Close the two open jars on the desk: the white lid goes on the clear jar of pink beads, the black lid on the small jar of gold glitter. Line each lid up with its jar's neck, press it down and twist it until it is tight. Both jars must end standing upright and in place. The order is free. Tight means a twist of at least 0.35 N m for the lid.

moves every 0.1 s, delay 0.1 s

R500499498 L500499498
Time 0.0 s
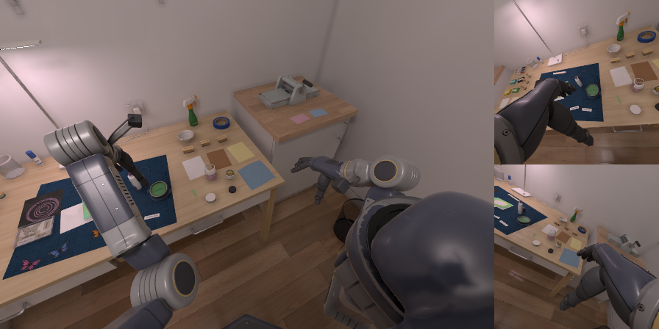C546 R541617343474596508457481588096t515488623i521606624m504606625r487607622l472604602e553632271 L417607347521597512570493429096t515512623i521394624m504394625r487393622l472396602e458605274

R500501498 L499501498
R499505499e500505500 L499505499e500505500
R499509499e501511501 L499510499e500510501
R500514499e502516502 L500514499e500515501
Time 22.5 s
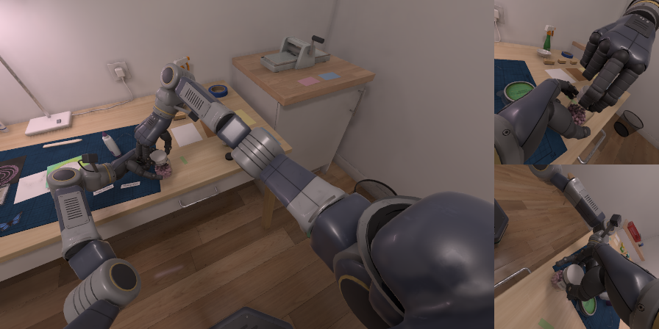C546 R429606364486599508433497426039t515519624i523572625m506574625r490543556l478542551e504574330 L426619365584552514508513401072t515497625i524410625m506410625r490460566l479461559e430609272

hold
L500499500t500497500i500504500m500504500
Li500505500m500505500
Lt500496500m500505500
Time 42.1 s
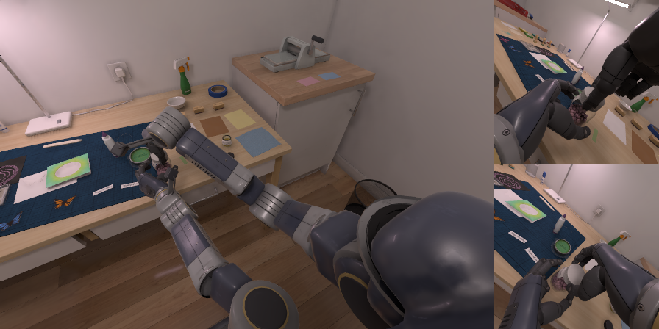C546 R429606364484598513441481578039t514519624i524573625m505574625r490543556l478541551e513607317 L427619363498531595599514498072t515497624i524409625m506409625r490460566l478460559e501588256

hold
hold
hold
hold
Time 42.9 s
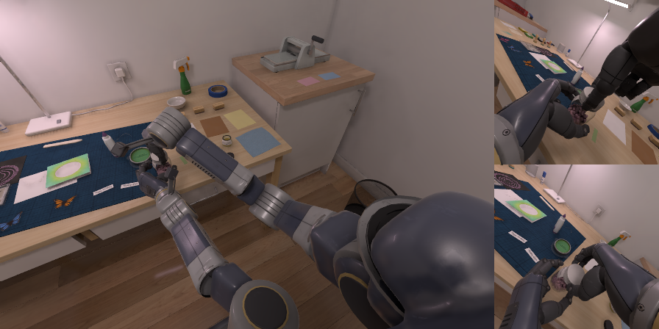C546 R429606364484598513441481578039t514519624i524573625m505574625r490543556l478541551e513607317 L427619364498531595599514498063t515492624i524414625m506414625r490460566l478460559e501587256

Lt500495500i500505500m500505500
Lt500496500i500505500m500505500
Lt500501500i500505500m500505500
Li500505500m500505500
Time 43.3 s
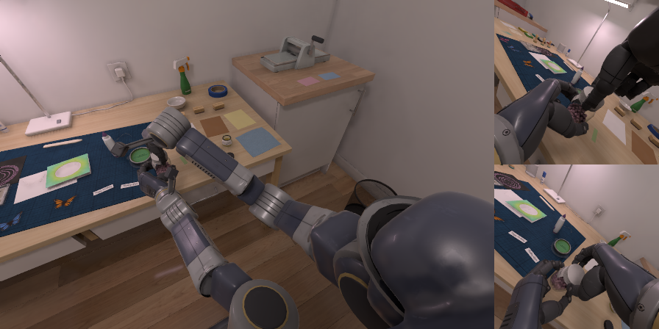C546 R429606364484598513441480578039t514519624i524573625m505574625r490543556l478541551e513607317 L427619364498531595599514498053t515488624i524420625m506419625r490460566l478460559e501587256

L500499499i500505500m501500500
Lt500496500i500501500m500501500
Lt501482498i500505499m500506498r500500498l501500499
Rt504532490i498483496m501483494 Lt502470495i499512498m500513497r500500497l501500497
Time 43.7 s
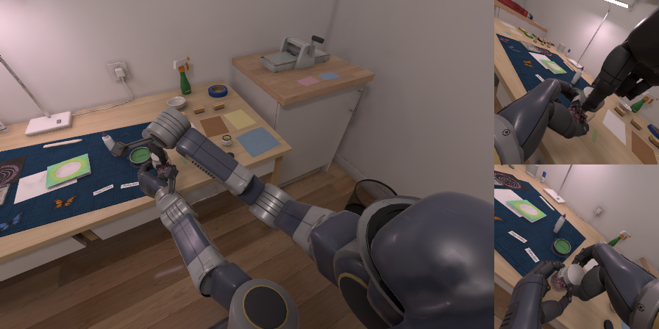C546 R429606364484598513441481578039t514519624i524572625m505574625r490543556l478541551e513607317 L427619364498531595599514498052t515489624i524422626m506421625r490460566l478460559e501587256

Lt502466492i499516497m500516496
Lr500500497
Lt502466491i498518496m499517495r500500497l500500498
Lm499518495l500500498
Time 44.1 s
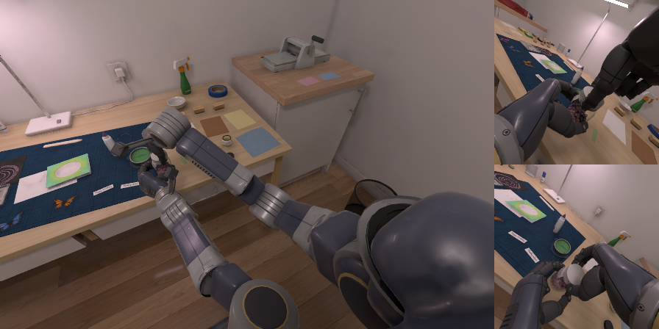C546 R429606364484598513441480578039t514519624i524572625m507574625r490543556l478541551e513607317 L427619364498531595599513498048t515485624i524422625m507422625r490460562l479460556e501587256

Lt503465491i498519496r500500497l500499498
hold
Lm500519495r500499497l500499498
hold
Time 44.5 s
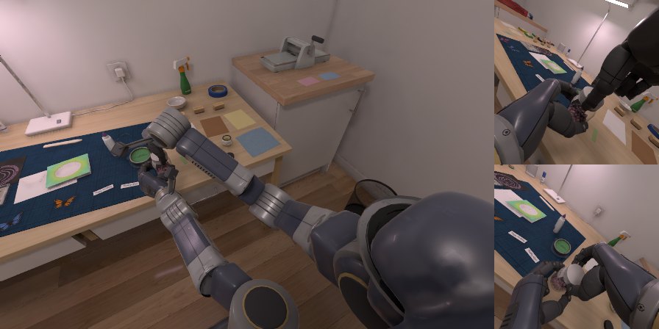C546 R429606364484598513441480578039t514519624i524572625m507574625r490543556l478541551e513607317 L427619364498531595599513498048t515486624i524423625m506423625r490460559l479459554e501587256

R500499499499505501500
R500500499497521503500 Lt503464490i498520496r500499498l500499498
R500500499496534504500e481493496
R501499499496532503500t509533490
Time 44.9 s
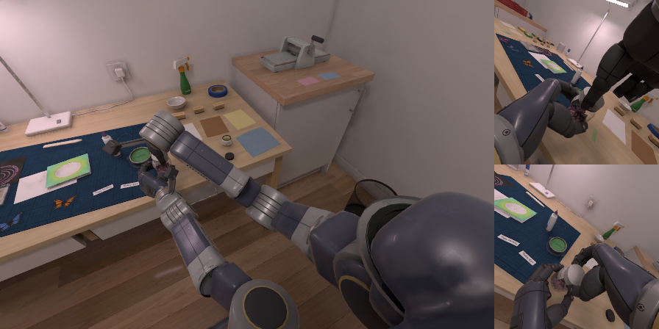C546 R428606364484598513459481589038t509519624i524571625m507574625r490543556l478541551e511607316 L427619364498532595599513497048t514486624i524423625m507422625r490459557l478458552e501587256

R501499499497524502500t514533491 Lr500498499
R501498499498513501500t517533491
Rt519533490i497486496m497481493
hold
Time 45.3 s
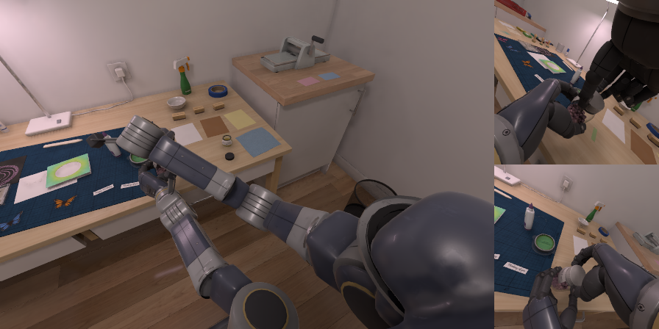C546 R429606364485598514485484598037t505520623i524570625m509575626r490543556l478541551e505604315 L427618364499532595599514496048t510486624i525424626m507422626r490457556l478458551e501589256

Rt520534490
hold
R501499499500502500500t520534489
R501499499500503500500
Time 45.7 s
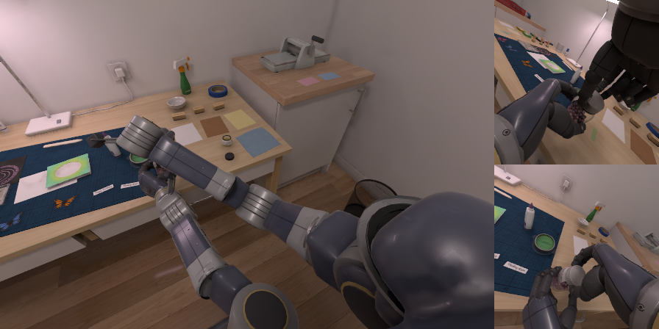C546 R429606364485598514485484597038t508519624i524569625m508574625r490543556l478541551e505604315 L427619364500532595599514496048t510486624i525424626m507422626r490457556l478458551e501589256

R501498499499508501500t520534489
R500498499498513501500 Lt508463491m498520494
R500498499498511501500
R500498499
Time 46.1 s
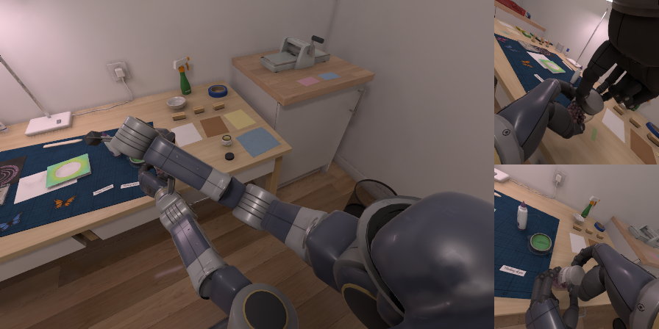C546 R429607364485598514495485599038t512519624i524569625m508574625r490543556l478541551e503603314 L427618364500532595599514496047t508485624i525424626m507422626r490457556l478458551e501589256

R501498499500503500500
hold
Rt518535488
R500498499500501500500
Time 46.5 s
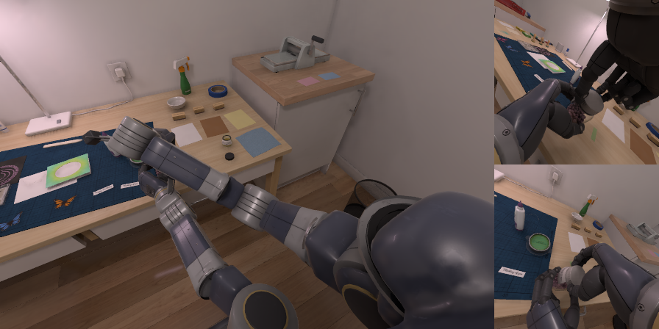C546 R429607364485598514497485599038t512519624i524569625m508574625r490543556l478541551e502603314 L427618364500532595599514496047t507485623i525424626m507421626r490457556l478458551e501589255

R500498499501490499500
R499498499503479497500
R500498499502484498500
hold
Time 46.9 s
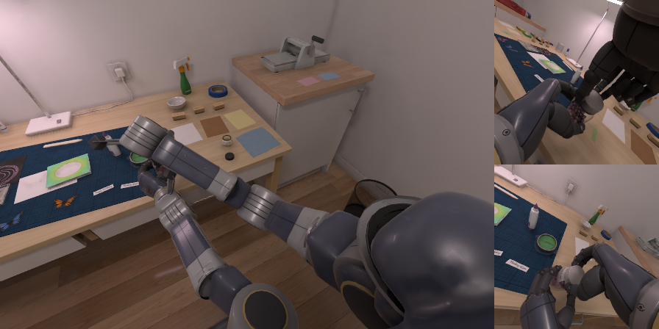C546 R429606364485598514476483595037t519519624i524569625m507573625r490543556l478541551e505605315 L427618364499532595599514496047t509485624i524424626m507422626r490457556l478458551e501589256

R499498499500500500500t509534489i497486496
hold
hold
Rt508534489m499484494
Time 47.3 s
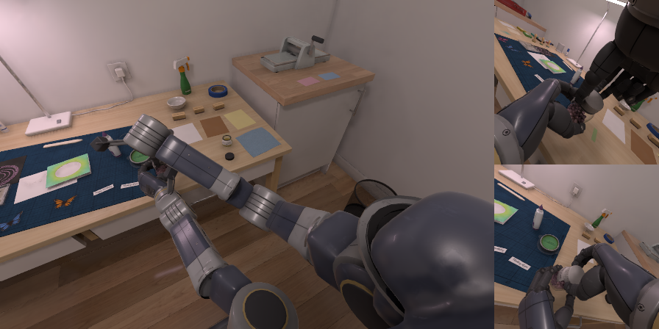C546 R429606364485598514473483595037t520519624i523570625m506573625r490543556l478541551e507605315 L427618364499531595599514496048t509485624i524424626m507422626r490457556l478458551e501589256

hold
Rt507534489
hold
Lt508466492i498518496m499519494
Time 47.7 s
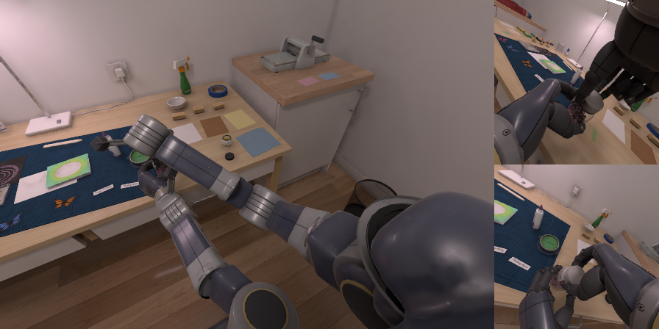C546 R429606364485598514473483595037t519519624i523570625m506573625r490543556l478541551e507605315 L427618364499531595599514496048t509485624i524424626m507422626r490457556l478458551e501589256

Rt507534489i498487496 Lt507480497i499508498m499509497r499500503l500501501
Lt506501501i499493500m500495499r500503505l501502506
Lt505511500i499487499m500489499r500502506
Rt505533490 Lt505513500i499487499m500488499
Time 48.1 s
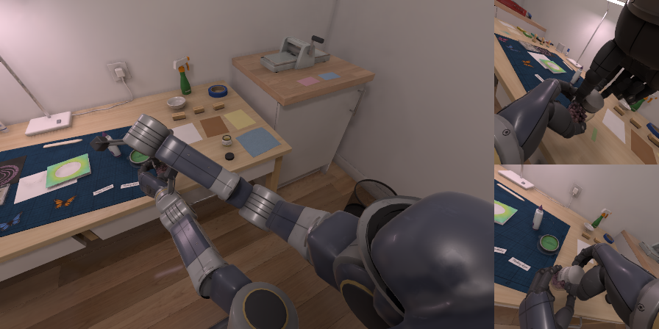C546 R428606364485598514473482595037t522520624i523571625m505573625r490543556l478541551e506605315 L427619364499532595599514497052t512486624i524419626m507419625r490459559l478460554e501589256

Rt497531490i499485496 Lt502511500r500500502
Rt493531490 Lt500504500i500498500m500497500r500500502l500500502
Lt499500500r500500502
Rt493531490 Lm500501500r500500502l500500502
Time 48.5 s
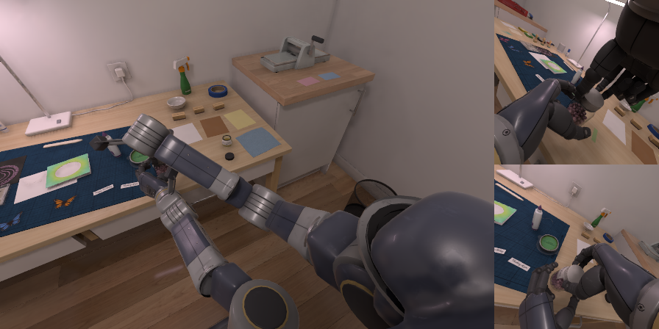C546 R429606364485598514474483595036t524521624i522571625m505572625r490543556l478541551e506605315 L427619364498531595599513498074t515498624i524409625m507409625r490459563l479460558e501587256

Lt500499500m500501500r500500502
L500499496l500501501
L500499489r500501501
Rt497531490i499485497m501483494 L501500480r500501501
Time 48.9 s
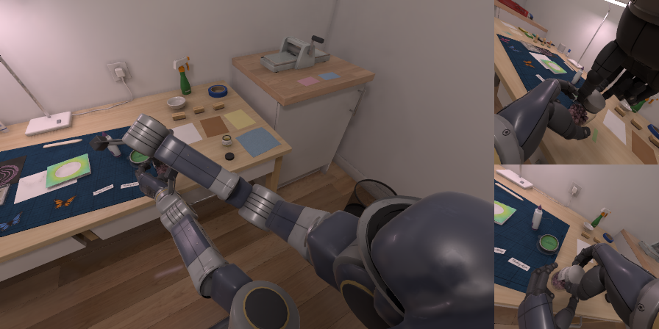C546 R429606364485598514474483595037t519520624i523571625m505573625r490543556l478541551e506605315 L427619362498531595599513498072t515497624i524410625m507410625r490459565l478461559e501588256

L501499472
R502499503 L500500469
R507500515499500499500 L500501473
R513500529498499498500 L500502481
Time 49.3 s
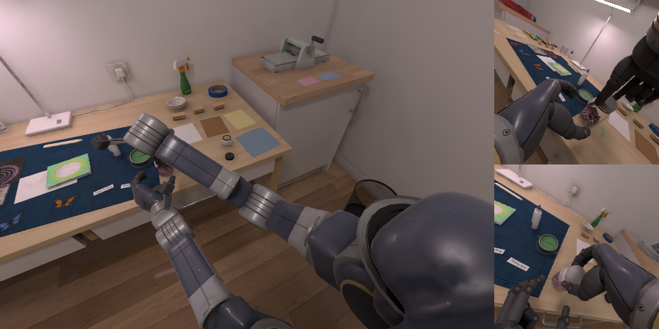C546 R429606366485598514474483595037t515520624i523570625m506574625r490543556l478541551e506605315 L427619351498531595599514498072t515497624i524410625m507410625r490460566l478461559e504594245

R518500542497499497500 L500502491
R521500550497499497500
R522501551497499497500 L500499499
R522502550498499496500
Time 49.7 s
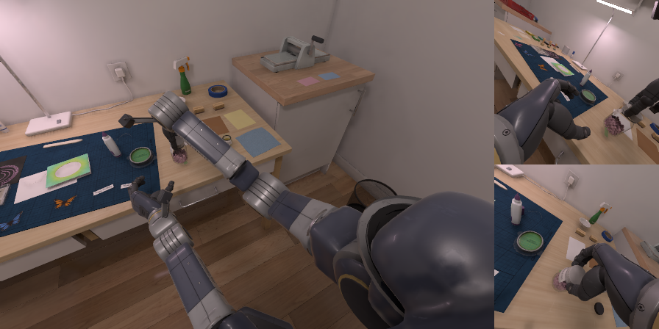C546 R438607385490599508472489595037t515520624i523570625m506574625r490543556l478541551e509600321 L427620348498531595599514498072t515497624i524410625m507410625r490460566l478461559e504597240

R521503548498499496500
R520506546498499497500
R519508545498499497500
R516510538498500498500
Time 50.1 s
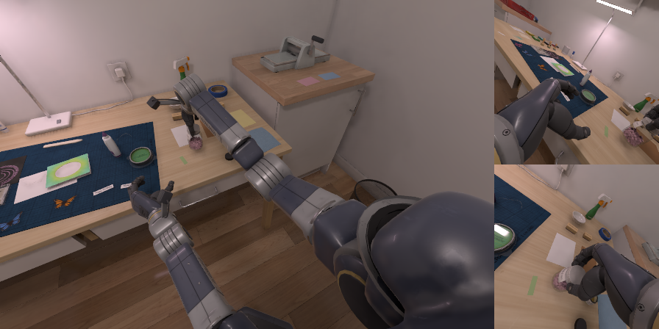C546 R447610406495600504470495595037t515520624i523570625m506574625r490543556l478541551e510590327 L427619347498531595599514498072t515497624i524410625m507410625r490460566l478461559e504597240

R509512522499500499500
R503513508
R500511501
R500507498
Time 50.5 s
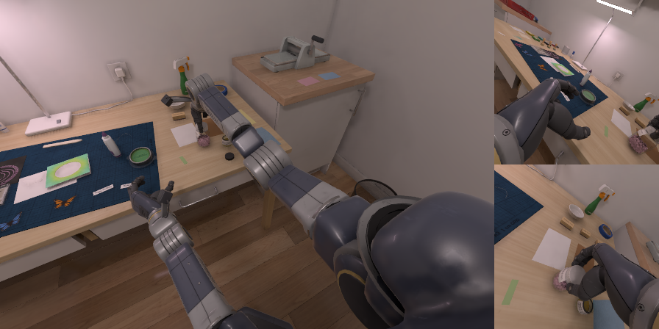C546 R451616415497600501470498595037t515520624i523570625m506574625r490543556l478541551e509583330 L427619347498531595599514498072t515497624i524410625m507410625r490460566l478461559e504597240

R500503498
hold
Rt500531490i499487496
hold
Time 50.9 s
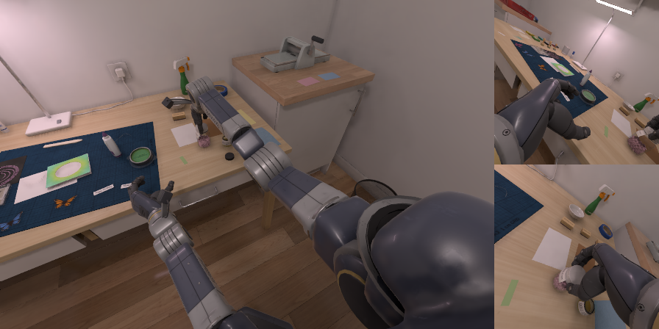C546 R451616415497600502470497595037t515520624i523570625m506574625r490543556l478541551e510584330 L427619348498531595599514498072t515497624i524410625m507410625r490460566l478461559e504597240

R500502498
Rt500521495i499492498m500488496
Rt500505499i499498500m500497499
Rt501499500i500501500m500501500
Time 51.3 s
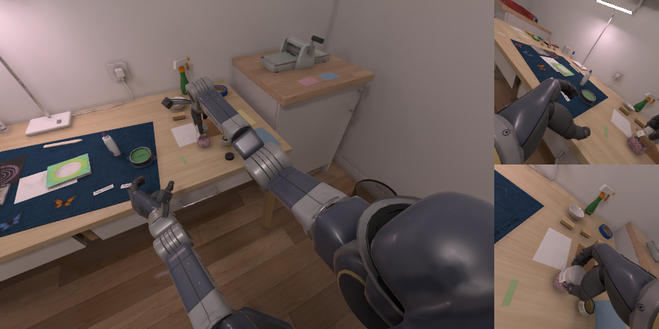C546 R451616415497600502470497595038t514520624i524570625m506575625r490543556l478541551e509584330 L427619348498531595599514498072t515497624i524410625m507410625r490460566l478461559e504597240

Rt501498500i500502500m500502500
Rt501497500i500503500m500503500
Rt500495500i500506500m500505500r500500501l500500501
Rt500488500i500516500m500513500r500499502l500500503
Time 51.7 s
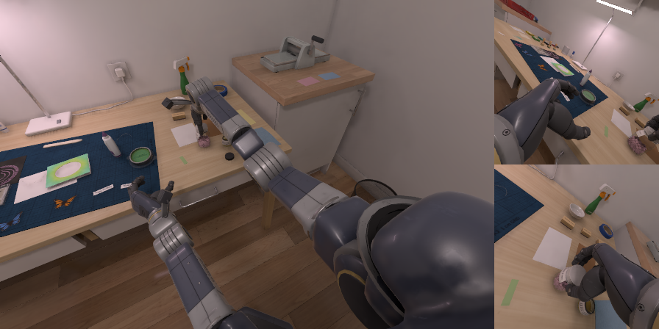C546 R451617415497600502470497595044t515516624i524573625m506578625r490543556l478541551e509584329 L427619348498531595599514498072t515497624i524410625m507410625r490460566l478461559e504597240

Rm500510500r500498506l500499503
Ri500509500m500506500r500499504l501498505
Rt500498500l501498504
R500499499r500500502l500500503
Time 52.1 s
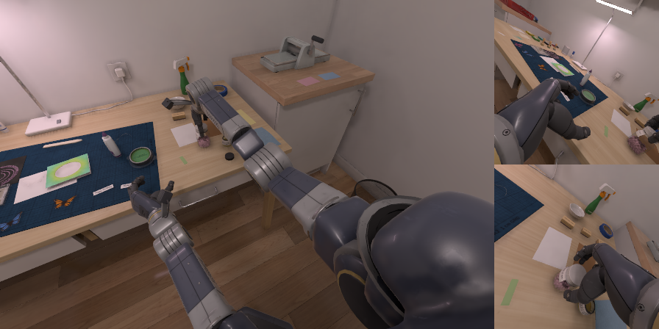C546 R451617415497600502470497595067t515506624i524588625m506588625r490541561l478540556e510584329 L427619347498531595599514498072t515497624i524410625m507410625r490460566l478461559e504597240

Rr500500502l500500502
Rr500500502l500500502
Rr500500502
Rr500500502
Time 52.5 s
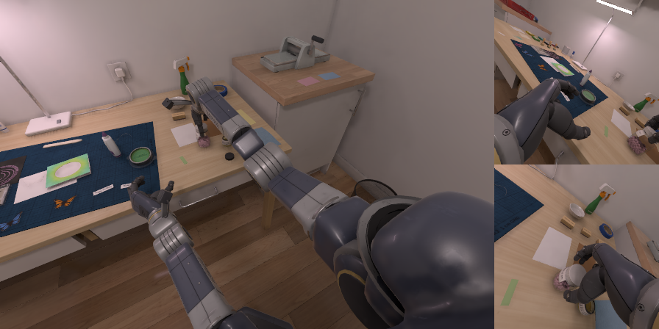C546 R451617415497600502470497595068t515506624i524588625m506588625r490541564l478539559e510584329 L427619347498531595599514498072t515497624i524410625m507410625r490460566l478461559e504597240

hold
Rr500499501
Rr500499501
hold
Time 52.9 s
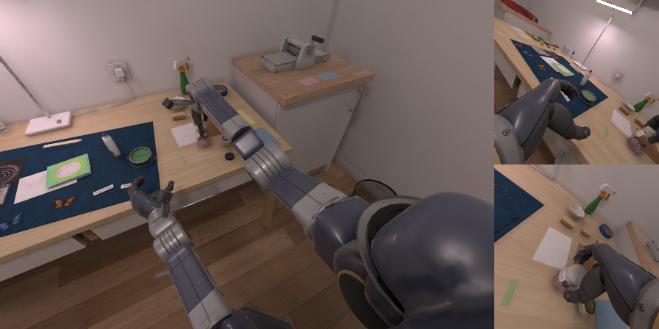C546 R451617415497600502470497595068t515506624i524588625m506588625r490540565l478539559e510584329 L427619347498531595599514498072t515497624i524410625m507410625r490460566l478461559e504597240

hold
hold
R500497498
R500496498
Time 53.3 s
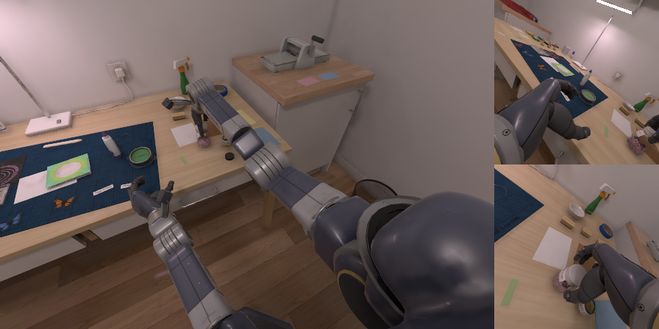C546 R451617415497600502470497595068t515506624i524588625m506588625r490540566l478539559e510584329 L427619347498531595599514498072t515497624i524410625m507410625r490460566l478461559e504597240

hold
hold
hold
hold
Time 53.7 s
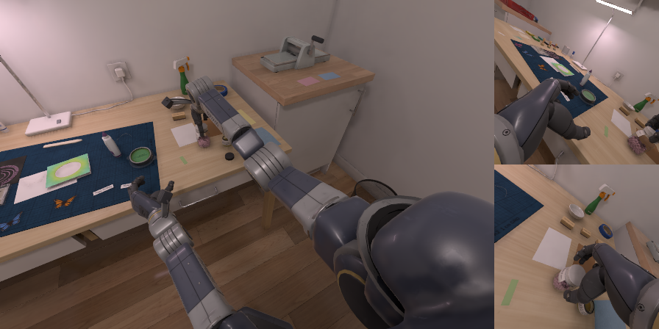C546 R451616415497600502470497595068t515506624i524588625m506588625r490540566l478539559e510584330 L427619347498531595599514498072t515497624i524410625m507410625r490460566l478461559e504597240

hold
hold
R500499498
hold
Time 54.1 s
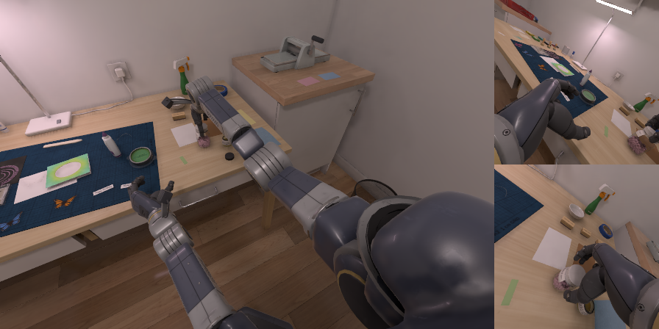C546 R451616415497600502470497595068t515506624i524588625m506588625r490540566l478539559e510584330 L427619347498531595599514498072t515497624i524410625m507410625r490460566l478461559e504597240

hold
hold
hold
hold
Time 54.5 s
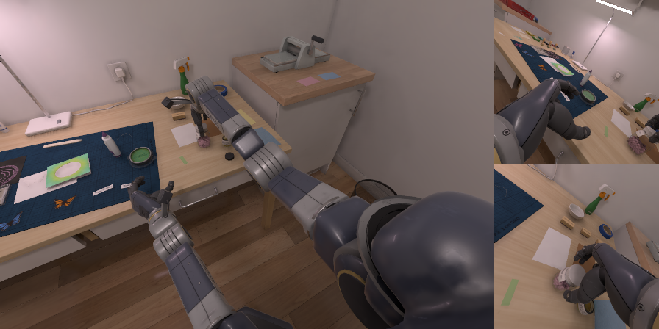C546 R451616415497600502470497595068t515506624i524588625m506588625r490540566l478539559e510584330 L427619347498531595599514498072t515497624i524410625m507410625r490460566l478461559e504597240

hold
hold
hold
Rt500506500i500495500m500495500
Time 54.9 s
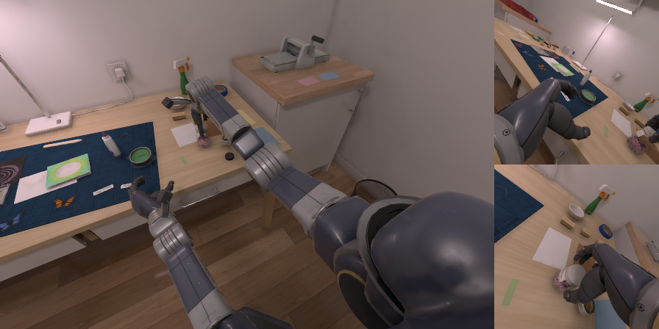C546 R451616415497600502470497595068t515506624i524588625m506588625r490540566l478539559e510584330 L427619347498531595599514498072t515497624i524410625m507410625r490460566l478461559e504597240

hold
Rt500506500i500495500m500495500
Ri500498500m500499500
Rt501513499i499493500m500494499r500501498l501500499
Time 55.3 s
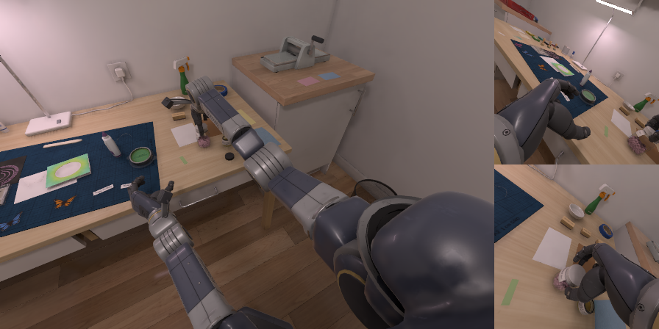C546 R451616415497600502470497595056t515512624i524583625m506583625r490540566l478539559e510584330 L427619347498531595599514498072t515497624i524410625m507410625r490460566l478461559e504597240

Rt501504500i500497500m500497500r500501500l501500500
Rt501512499i499493500m500492499r500500498l501500499
Rt500494501i500502500m500501501r500500501l500500501
hold
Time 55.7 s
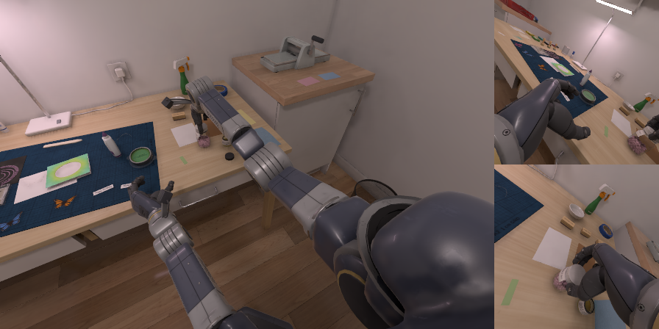C546 R451616415497600502470497595042t516520624i523577625m506578625r490540565l479539558e510584330 L427619347498531595599514498072t515497624i524410625m507410625r490460566l478461559e504597240

Rt499492500m500503500
R500495498t500497500 L500500501500503500500
R500487498 L500500504499507500500
R505483495501497500500 L500500507498511500500
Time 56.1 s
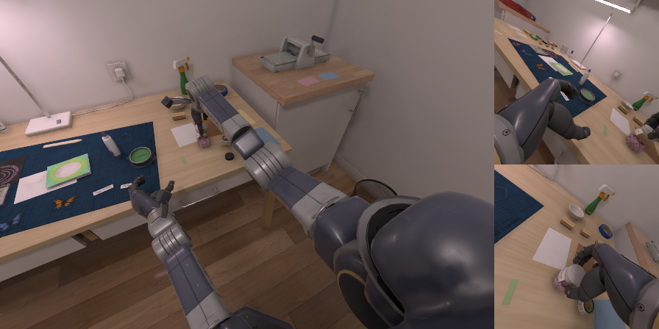C546 R451615415497600502470497595053t515512624i523581625m506581625r490541566l479539560e509584329 L427620348501532595599514494072t515497624i524410625m507410625r490460566l478461559e503599239

R514484487504490500500e522519501 L502499511498515499500
R524489480507485500500e534534497 L504500513498518499500
R532495473508480501500 L506501514498520500500e426543491
R536501469509476501500 L506503514497522500500e436527501
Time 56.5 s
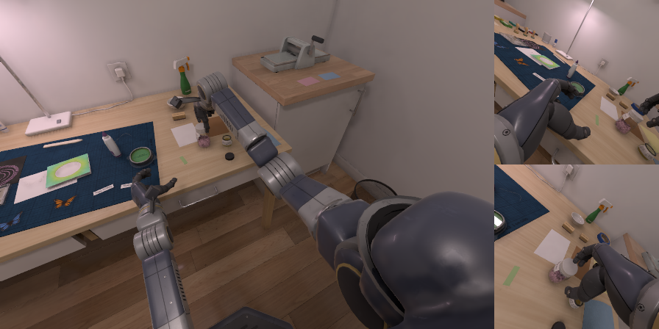C546 R459609409496599509454490588053t515513625i523581625m506581625r490541566l479539560e518592329 L429620354524534591595512471072t515497624i524410625m507410625r490460566l478461559e480623232

R535507470510476500500 L506504514497522499500
R532512473509479499500 L505503514497521499500
R530516475508480499500 L504501515498521500500
R528516476508481499500 L504499517499521500500
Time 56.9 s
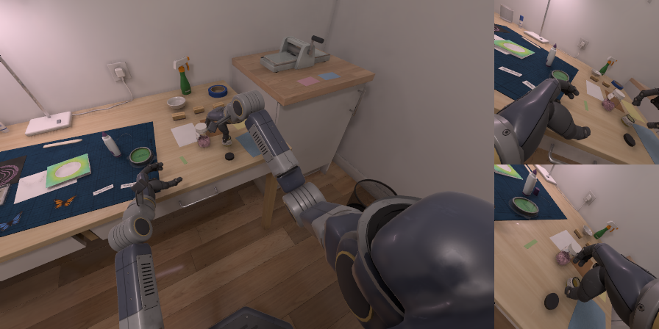C546 R473613397491597521428479566053t515513625i523581625m506581625r490541566l479539560e534609320 L434622360552539576580509441072t515497624i524410625m507410625r490460566l478461559e459630235

R523513480507485499500 L503498518499521500500
R516510486505490499500 L503498517498521500500
R509506492502494499500 L504498517498521500500
R504502496 L504499518498520500500
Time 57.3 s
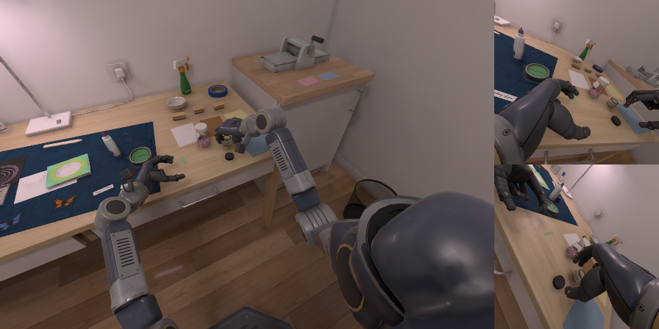C546 R482618390488595529416475548053t515513625i523581625m506581625r490541566l479539560e542618310 L437623367573541554557506418072t515497624i524410625m507410625r490460566l478461559e452626250

R501500498500499500500 L505500517498520500500
L506500517498520500500
L506500517497521500500
L505500516497520500500
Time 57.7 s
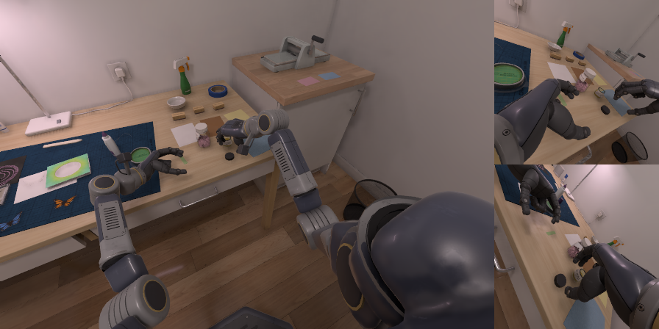C546 R482619389487595528415475547053t515513625i523581625m506581625r490541566l479539560e543619309 L440623374587542527528503404072t515497624i524410625m507410625r490460566l478461559e444616266

L504500512498515500500
L504501508499510500500
L503501503499505500500
hold
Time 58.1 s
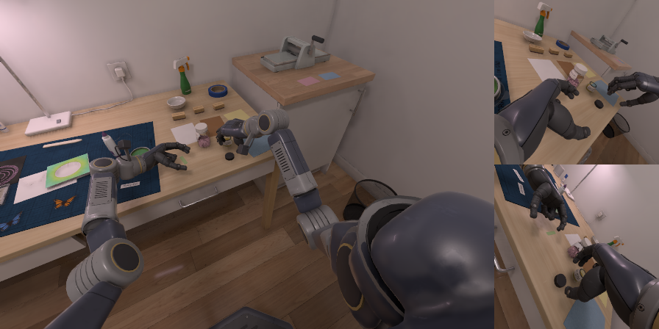C546 R482619389487595528415475547053t515513625i523581625m506581625r490541566l479539560e543619309 L442623378591542507507501400072t515497624i524410625m507410625r490460566l478461559e432600279

hold
hold
L500499498500500500500
hold
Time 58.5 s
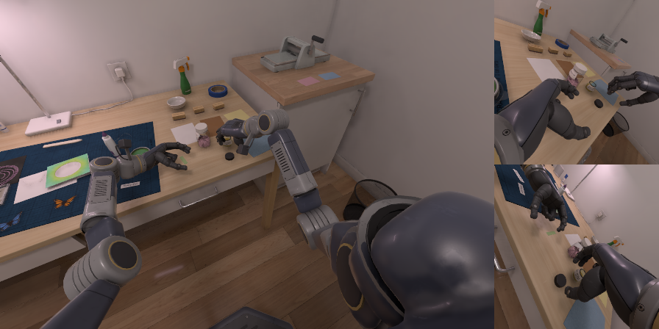C546 R482619389487595528415475547053t515513625i523581625m506581625r490541566l479539560e543619309 L442624378590542507507500400072t515497624i524410625m507410625r490460566l478461559e431599279

L500499499
hold
hold
hold
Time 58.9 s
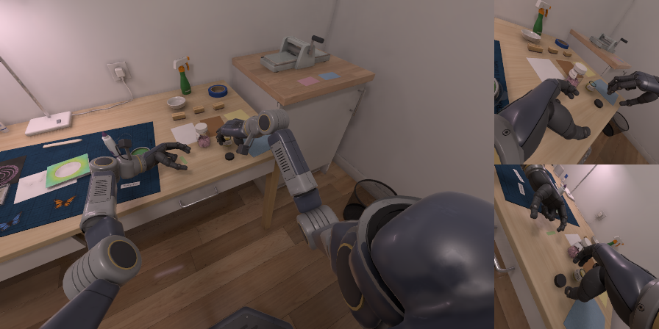C546 R482619389487595528415475547053t515513625i523581625m506581625r490541566l479539560e543619309 L442624378590542506507500400072t515497624i524410625m507410625r490460566l478461559e431599280

hold
hold
hold
hold
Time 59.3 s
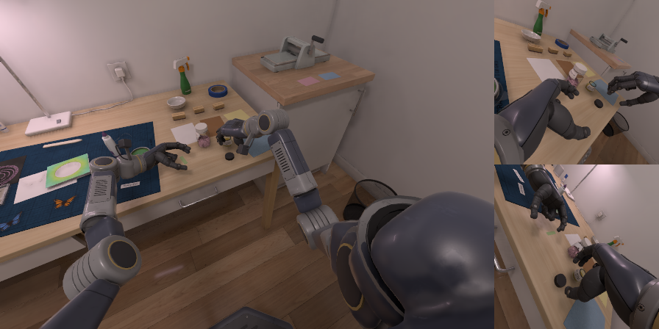C546 R482619389487595528415475547053t515513625i523581625m506581625r490541566l479539560e543619309 L442624378590542506507500400072t515497624i524410625m507410625r490460566l478461559e431599280

hold
hold
hold
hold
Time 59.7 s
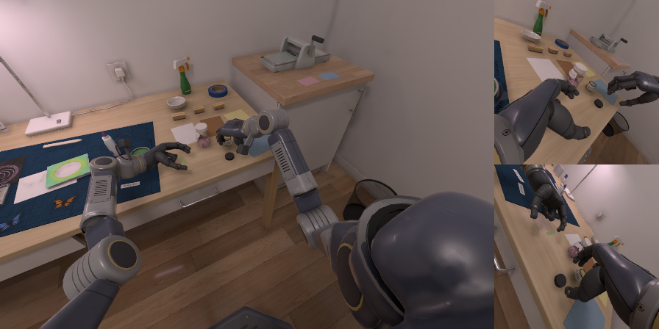C546 R482619389487595528415475547053t515513625i523581625m506581625r490541566l479539560e543619309 L442624378590542506507500400072t515497624i524410625m507410625r490460566l478461559e431599280

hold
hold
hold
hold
